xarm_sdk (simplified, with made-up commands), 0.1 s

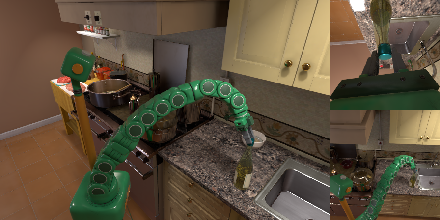R 830 43 316, 40 -30 -86, 60 80 0, 34. Camera 441 -810 928, -4 88 -47, 100 4 -1
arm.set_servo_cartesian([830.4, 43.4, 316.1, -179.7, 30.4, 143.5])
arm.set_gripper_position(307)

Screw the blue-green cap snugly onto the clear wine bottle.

arm.set_servo_cartesian([830.6, 43.2, 313.9, -180.7, 30.3, 140.1])
arm.set_gripper_position(428)
